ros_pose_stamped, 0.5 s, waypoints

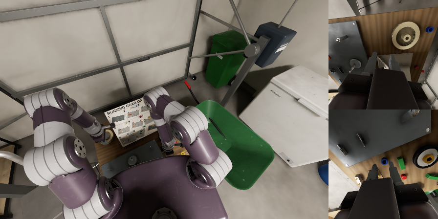R 248 -102 50, 0 0 -100, 100 2 0, 34. L 404 272 137, 0 0 -100, 100 -4 0, 37. Base. Camera 13 -17 907, 56 -15 -82, -25 -97 0
right_pose: {position: {x: 0.2479, y: -0.1020, z: 0.0497}, orientation: {x: 0.701, y: 0.713, z: -0.002, w: 0.001}}
right_gripper: {position: 0.0340}
left_pose: {position: {x: 0.4042, y: 0.2723, z: 0.1365}, orientation: {x: 0.720, y: 0.694, z: 0.000, w: 0.001}}
left_gripper: {position: 0.0368}
base: {forward: 0.0000, left: 0.0000, turn_left: 0.000}

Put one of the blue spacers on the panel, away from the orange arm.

right_pose: {position: {x: 0.2525, y: -0.1002, z: 0.0158}, orientation: {x: 0.701, y: 0.713, z: -0.002, w: 0.001}}
left_pose: {position: {x: 0.4042, y: 0.2721, z: 0.1366}, orientation: {x: 0.720, y: 0.694, z: 0.001, w: 0.000}}
